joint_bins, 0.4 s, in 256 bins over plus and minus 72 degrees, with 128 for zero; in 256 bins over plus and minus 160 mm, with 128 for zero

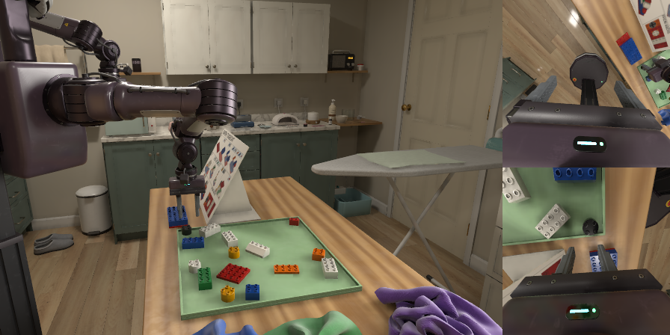R joints 92 67 -113 124 -71 -12 104, 353 -266 60, 1 0 -100, -66 75 0, 43. L joints 163 19 -128 119 -48 55 -172, 370 65 370, 0 0 -100, 0 -100 0, 110. Torso joints 740. Base. Camera -440 -956 497, 84 48 -27, 49 -87 -1

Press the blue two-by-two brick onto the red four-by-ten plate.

127 167 128 134 127 126 100 99 128 128 128 128 128 128 128 255 128 128 128 128
